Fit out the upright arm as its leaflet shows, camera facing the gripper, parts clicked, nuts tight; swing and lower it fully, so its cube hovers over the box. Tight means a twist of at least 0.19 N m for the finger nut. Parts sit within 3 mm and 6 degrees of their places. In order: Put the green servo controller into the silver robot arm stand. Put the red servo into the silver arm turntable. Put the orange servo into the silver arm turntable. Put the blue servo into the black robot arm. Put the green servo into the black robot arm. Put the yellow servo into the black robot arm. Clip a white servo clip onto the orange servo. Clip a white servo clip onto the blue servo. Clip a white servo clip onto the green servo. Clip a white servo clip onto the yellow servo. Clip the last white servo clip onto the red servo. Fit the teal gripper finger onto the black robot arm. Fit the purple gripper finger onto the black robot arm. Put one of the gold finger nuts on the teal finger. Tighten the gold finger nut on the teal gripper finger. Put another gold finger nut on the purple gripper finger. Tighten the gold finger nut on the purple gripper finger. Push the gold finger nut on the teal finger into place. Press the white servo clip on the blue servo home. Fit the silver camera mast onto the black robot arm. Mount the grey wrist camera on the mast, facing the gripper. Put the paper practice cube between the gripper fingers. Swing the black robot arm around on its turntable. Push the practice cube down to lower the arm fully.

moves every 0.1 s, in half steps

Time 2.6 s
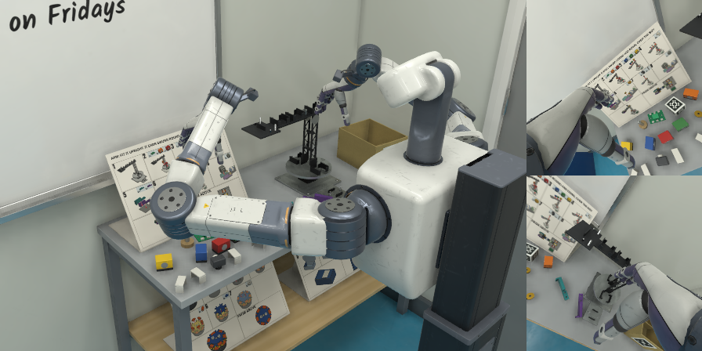C529 R548677659500600500435500576096t515488623i521606624m504606625r487607622l472604602e635672643 L458678599500600500565500424096t515512623i521394624m504394625r487393622l472396602e449667510

hold
L479500483
L450500457
L426500436
L418500427
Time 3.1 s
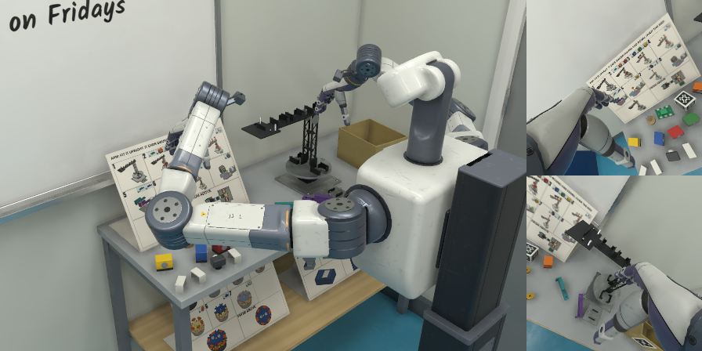C529 R548677659500600500435500576096t515488623i521606624m504606625r487607622l472604602e635672643 L448678590500600500565500424096t515512623i521394624m504394625r487393622l472396602e447668502

L419500429
L421500432
L429500439
L441500451e501498447
L462500468e501494468
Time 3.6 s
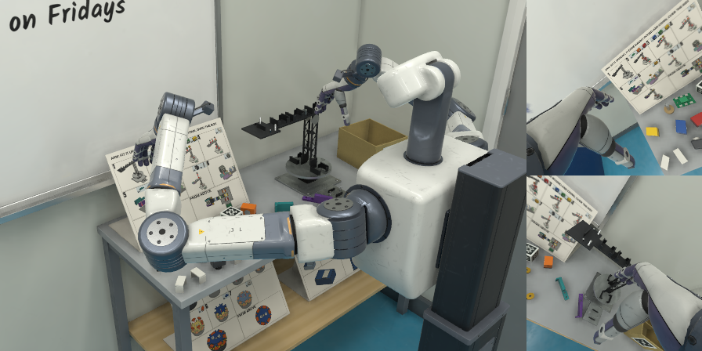C529 R548677658500600500435500576096t515488623i521606624m504606625r487607622l472604602e635672643 L430678575500600500565500424096t515512623i521394624m504394625r487393622l472396602e446669485

L483500485e501496483
hold
hold
hold
hold
Ri499500500m500492500r500498500
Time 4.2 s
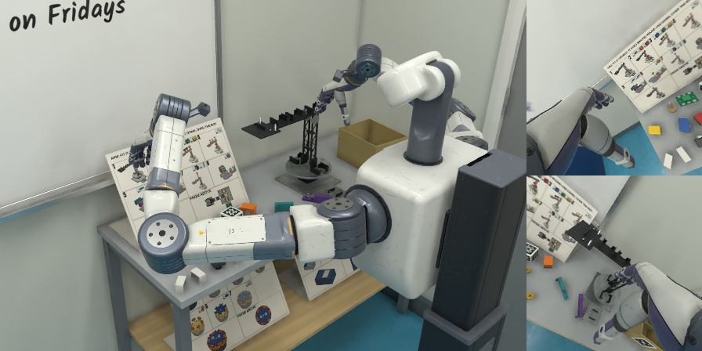C529 R548677659500600500435500576096t515488623i521606624m504606625r487607622l472604602e635672643 L429678574500600500565500424096t515512623i521394624m504394625r487393622l472396602e446669482

Ri497500500m500470494r500475500l501490505
Ri495500500m501447474r501445484l504460505
Ri495500500m502448453r502440459l507438484
Rm502468456r503460446l506447457
Rr501486460l503473455
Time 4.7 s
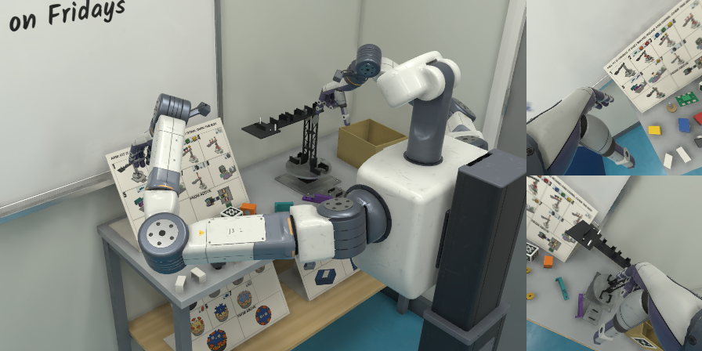C529 R548677659500600500435500576072t515488623i515605624m506544579r490540576l479539578e635672643 L429678574500600500565500424096t515512623i521394624m504394625r487393622l472396602e446669483

Rr501498482l500496471
Rr500500495l500500493
Rl501500498
Rl501500498
Rl500501497
Rl500500499
Rl500501499
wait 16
R498502497498500501500
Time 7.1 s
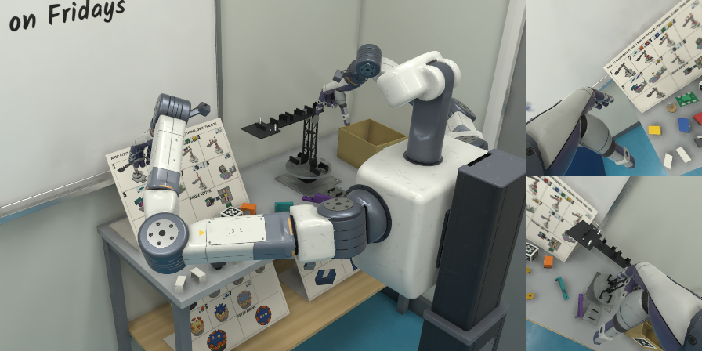C529 R548677659500600500435500576072t515488623i515605624m506543575r490540566l479539559e635672643 L429678574500600500565500424096t515512623i521394624m504394625r487393622l472396602e446669483

R492504491495498503500
R482510483491496504500e491500501
R472514476484494506500e489498502
R462520465478494507500e492498503
R457522454473492510500e489498502
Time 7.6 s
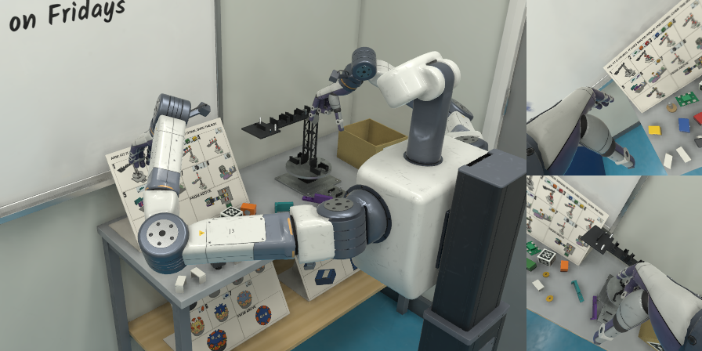C529 R542680652496599488432506573072t515488623i515605624m506543575r490540566l479539559e634672644 L429678574500600500565500424096t515512623i521394624m504394625r487393622l472396602e446669483

R451522444467492512500e485500503
R446524433460492512500e481502503
R442524423453494512500e473502503
R441520414446496512500e473502503
R438516407440498511500e473502503
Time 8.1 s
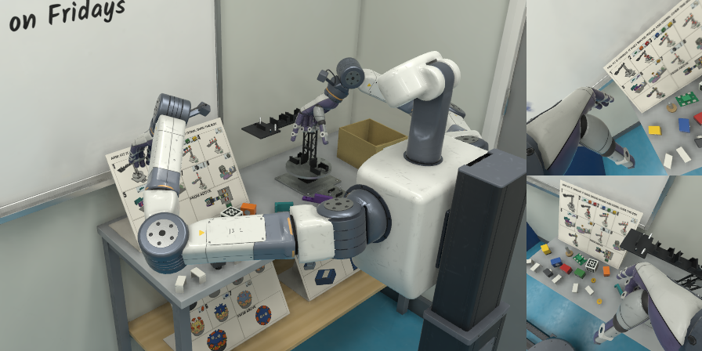C529 R528685632488586451427526563072t515488623i515605624m506543575r490540566l479539559e628672645 L429678574500600500565500424096t515512623i521394624m504394625r487393622l472396602e446669483

R440508403433502508500e473500503
R438500399425506507500e471500503
R439492404419512501500e471500503
R436486408413516495500e468500502
R437478419410522490500e462500501
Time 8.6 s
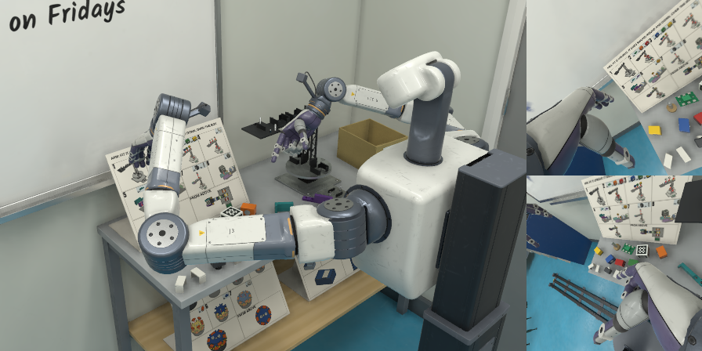C529 R512682607480537409431560540072t515488623i515605624m506543575r490540566l479539559e620672645 L429678575500600500565500424096t515512623i521394624m504394625r487393622l472396602e446669483

R433474432406528485500e467500500
R427474448404532478500e464500500
R421478468401538470500e461496499
R416490489401542463500e460498498
R412498513396548456500e462502497
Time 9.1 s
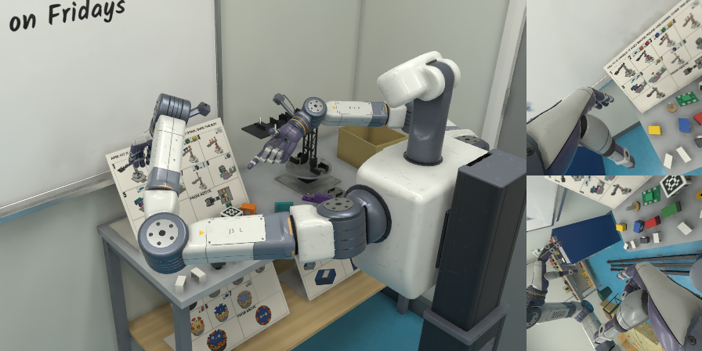C529 R492674598451469418455589493072t515488623i515605624m506543575r490540566l479539559e611672645 L429678574500600500565500424096t515512623i521394624m504394625r487393622l472396602e446669483

R408502539387552445500e461508495
R408510561378552439500e462512494
R412528573373552435500e461516492
R419550578373552435500e463518491
R429572578371552437500e462520489
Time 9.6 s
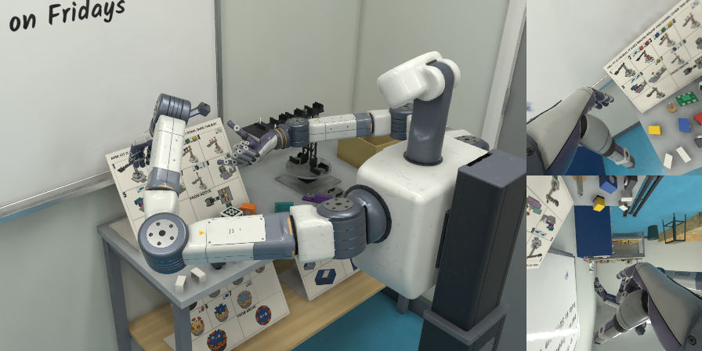C529 R468680617408461497478558421072t515488623i515605624m506543575r490540566l479539559e601674644 L429678575500600500565500424096t515512623i521394624m504394625r487393622l472396602e446669483

R442592572374550437500
R453606563374550437500
R465614552376550440500
R478622536380552443500
R491626525384552445500
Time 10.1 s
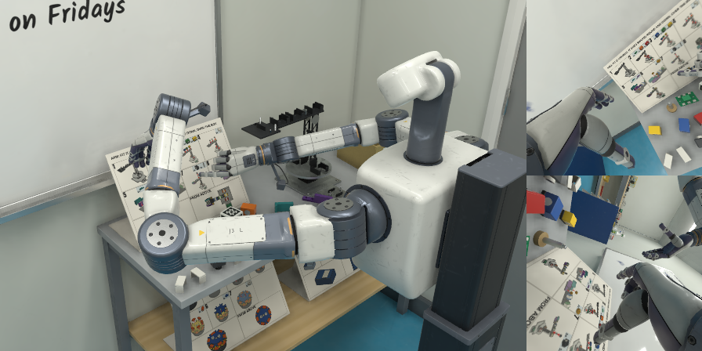C529 R459711632417537542449479417072t515488623i515605624m506543575r490540566l479539559e591679640 L429678575500600500565500424096t515512623i521394624m504394625r487393622l472396602e446669483

R491598504403546452500
R478540478436534461500e452470486
R472504468467522464500e446460483
R480508473481518464500e450462483
R494526477485516462500e457474483
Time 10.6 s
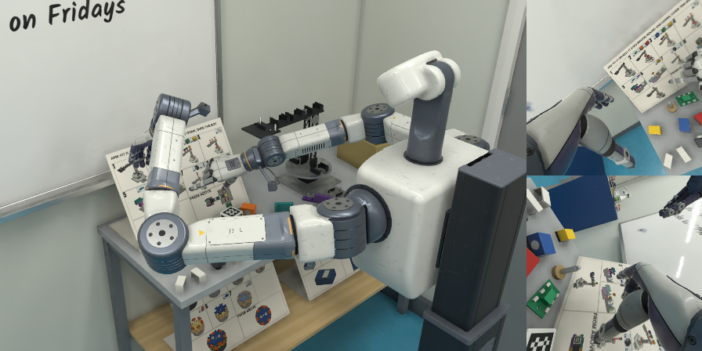C529 R456723627447577535421471446072t515488623i515605624m506543575r490540566l479539559e580673637 L429678574500600500565500424096t515512623i521394624m504394625r487393622l472396602e446669482

R503530479487514463500e465478483
R508526476488510464500e467480483
R512522471488506467500
R513518465487504470500
R512512468490502473500
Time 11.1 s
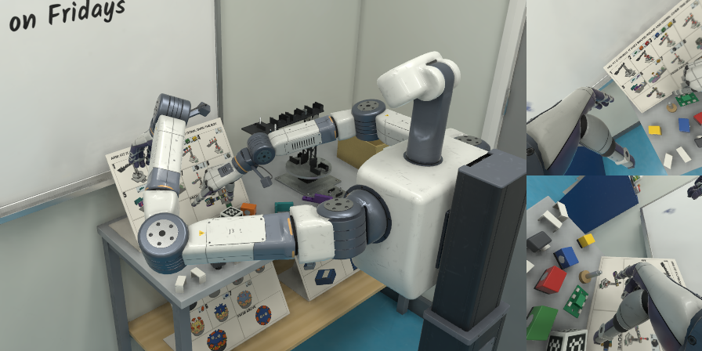C529 R459729620474592529412489454072t515488623i515605624m506543575r490540566l479539559e572669633 L429678574500600500565500424096t515512623i521394624m504394625r487393622l472396602e446669483

R513512472492502477500e479486487
R512508475492500481500e483482489
R510504479494500484500
R509504484495500489500
R505502489496500491500
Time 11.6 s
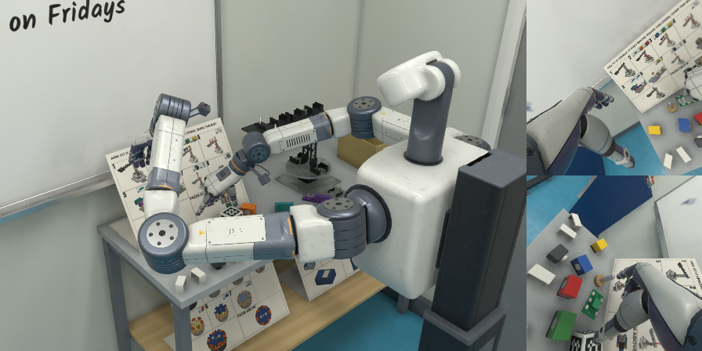C529 R463731615487596524411499454072t515488623i515605624m506543575r490540566l479539559e568666630 L429678574500600500565500424096t515512623i521394624m504394625r487393622l472396602e446669483

hold
R501500497
hold
hold
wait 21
R486490519t500504501i500492501
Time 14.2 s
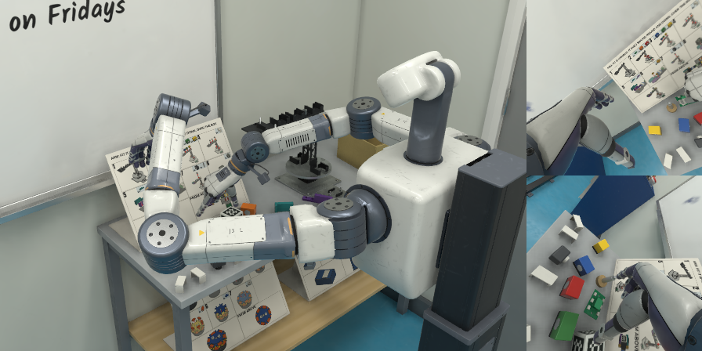C529 R463731614488597523411500454072t515488623i515605624m506543575r490540566l479539559e567666630 L429678574500600500565500424096t515512623i521394624m504394625r487393622l472396602e446669483

R469486537501498502500t500512502i500483502
R459510547t500511501i500484501
R460546541500500500500t500513500i500487500
R469576525t500510500i500488500
R480586506t500512500i500487500e475552466
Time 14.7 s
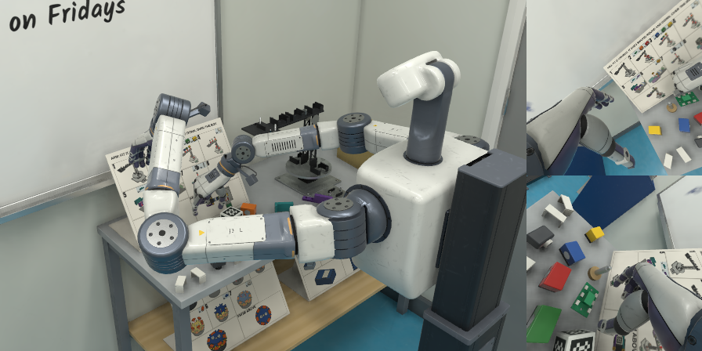C529 R454740623488597523411500454043t515505625i515582625m506543575r490540566l479539559e561675624 L429678575500600500565500424096t515512623i521394624m504394625r487393622l472396602e446669483

R489578495t500513500i500489500e484546472
R495560496t500511500i500495500e487532480
R498534497t500499500i500499500
Rt500508499i501488498m500500498r500500499
Rt500502500i500499500m500500499r500500501
